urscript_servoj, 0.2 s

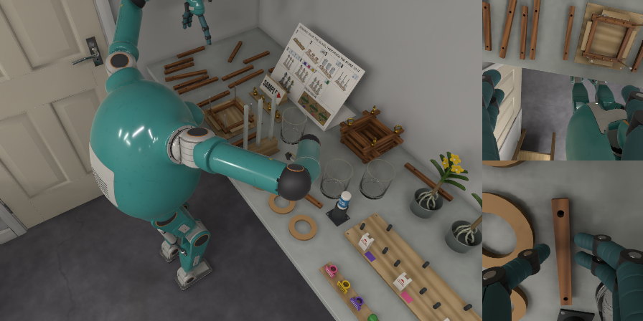R joints 86 99 -96 119 92 -63 30, 353 -406 33, -1 0 -100, 99 13 -1, 26, tips 0 -22 146, 12 21 147, -12 21 147. L joints 107 75 -52 106 -61 115 -25, 370 235 360, 0 0 -100, 0 -100 0, 126, tips 0 75 145, 12 -74 147, -12 -74 147. Torso joints 474. Base. Camera -335 -880 1178, 41 48 -78, 77 -64 1
servoj([1.5024, 1.7283, -1.6826, 2.0800, 1.6092, -1.1007, 0.5183]) # right
rq_move(202) # right
set_thumb([0.000, -0.022, 0.146]) # right
set_index([0.012, 0.021, 0.147]) # right
set_middle([-0.012, 0.021, 0.147]) # right
servoj([1.8715, 1.3163, -0.9049, 1.8568, -1.0563, 2.0137, -0.4309]) # left
rq_move(0) # left
set_thumb([0.000, 0.075, 0.145]) # left
set_index([0.012, -0.074, 0.147]) # left
set_middle([-0.012, -0.074, 0.147]) # left
set_torso([0.474])
set_base([0.000, 0.000, 0.0000])

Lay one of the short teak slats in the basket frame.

servoj([1.4777, 1.7113, -1.6910, 2.0650, 1.5890, -1.0714, 0.5206]) # right
